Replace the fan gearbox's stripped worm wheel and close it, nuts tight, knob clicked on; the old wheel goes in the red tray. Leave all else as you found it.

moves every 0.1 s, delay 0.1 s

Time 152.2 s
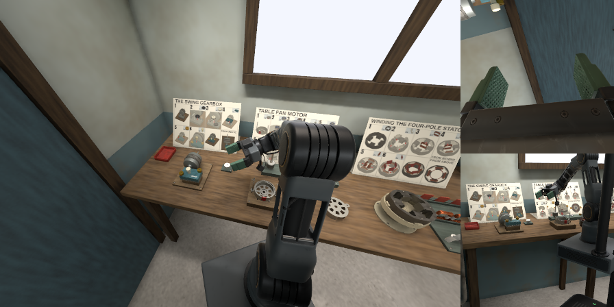C543 R497611357408532479520493402094e534549298

hold
B500500503
B500500512
B500500526
B500500540
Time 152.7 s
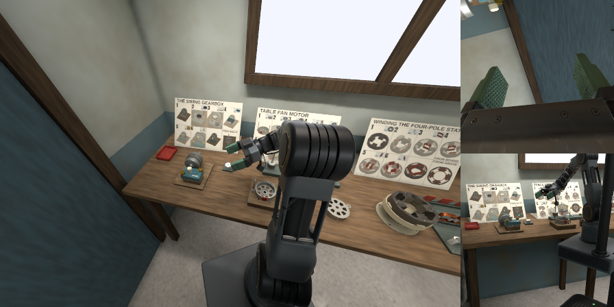C543 R497611357408532479520493402094e534549298

R499500500 B500500551
B500500560
R499500499 B500500567
B500500573
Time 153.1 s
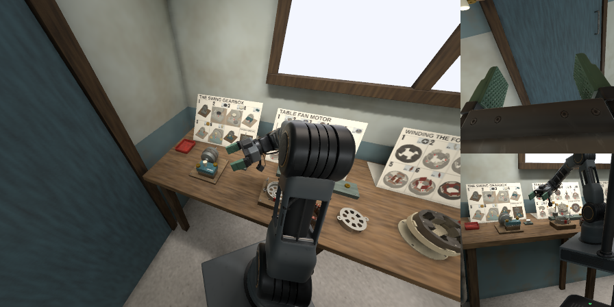C543 R497611357408532479520493402094e535549298

B500500577
B500500579
B500500579
B500500576
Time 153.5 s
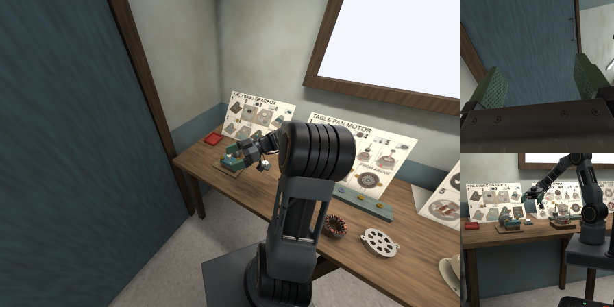C543 R497611357408532479520493402094e535549297

B500500571
B500500565
B500500556
B500500545
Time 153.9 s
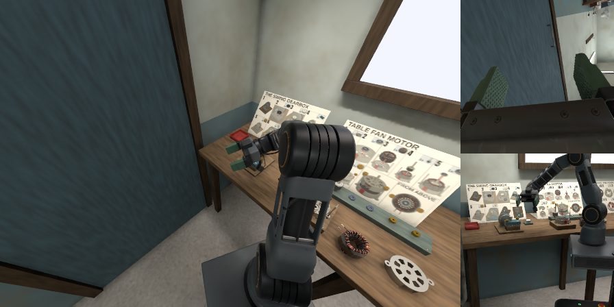C543 R497611357408532479520493402094e535549297

B500500533
R501500501 B500500521
B501500509
B509500501
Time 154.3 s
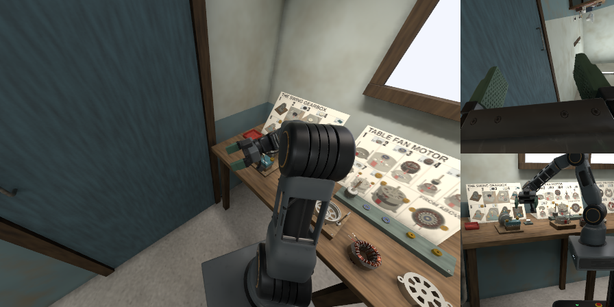C543 R497611357408532479520493402094e534549298

B523500499
R500501502 B539500499
B550500499
B555500499
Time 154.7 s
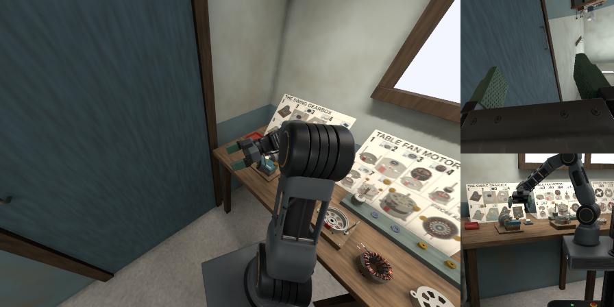C543 R497611357408532479520493402094e534549295

B553500499
B546500499
B534500500
B518500500
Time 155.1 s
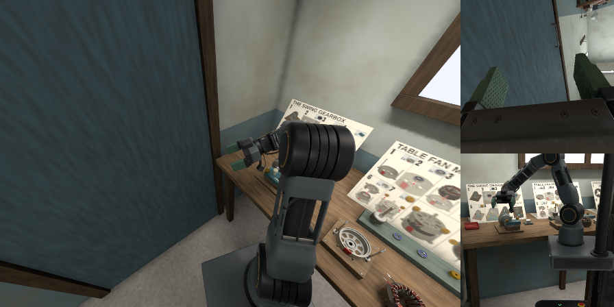C543 R497611357408532479520493402094e534549296

hold
hold
hold
hold
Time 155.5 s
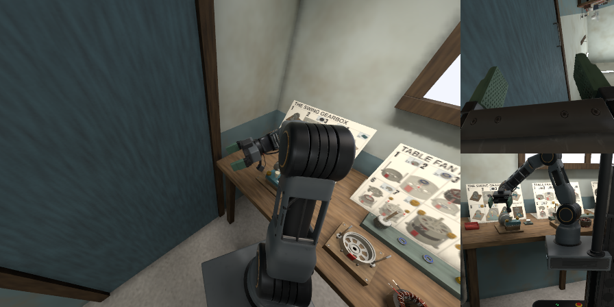C543 R497611357408532479520493402094e534549298

hold
R504509496502498493460
R508519491503496485460
R513525488505495480460
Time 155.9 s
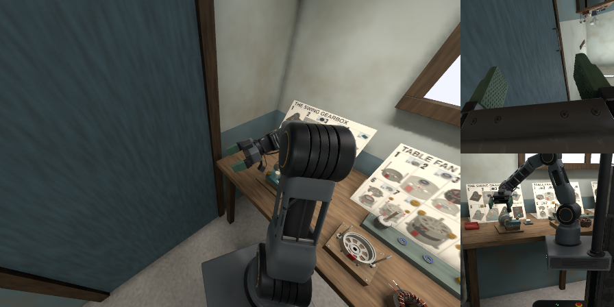C543 R498614356411539477522494403093e534549297

R517527488507495477460
R521527489508494476460
R524525491509493476465
R527522494510491476500
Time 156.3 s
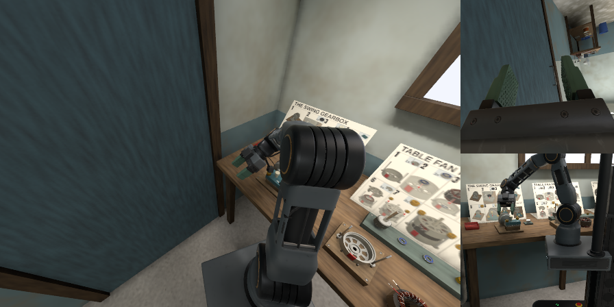C543 R506625351430567477528496404057e533547292

R529519496510491476500
R531516498511491477500
R532513500512490477500
R533510503513489477500
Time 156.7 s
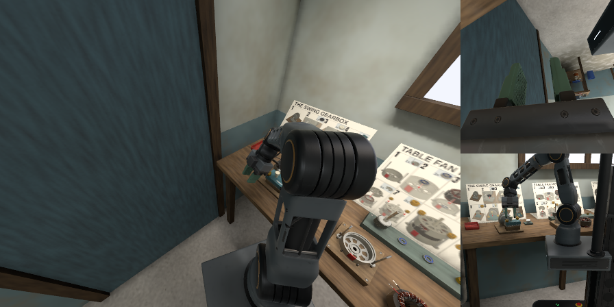C543 R519633350459590482539499408036e532545287

R533506505514488477500
R533502508514487478500
R532498511515485478500
R531494514515484479500
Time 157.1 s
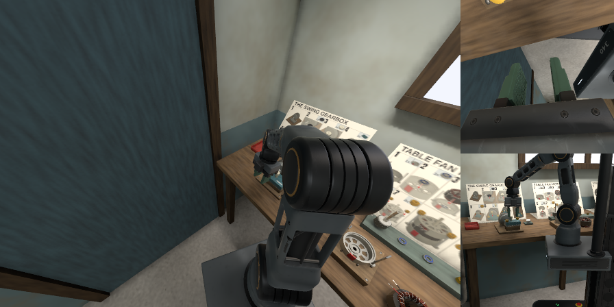C543 R533635353493600498555502417036e531544281

R528490515516484480500
R522489515514485482500
R515489513511487486500
R508493508506493492500
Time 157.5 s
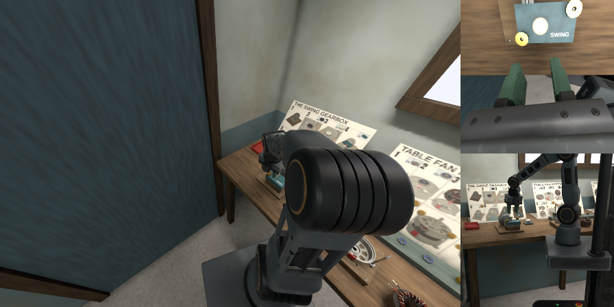C543 R544631359518596520574501432036e530543275

hold
hold
R500500500
R501500501500499500500
R508502505501493500500
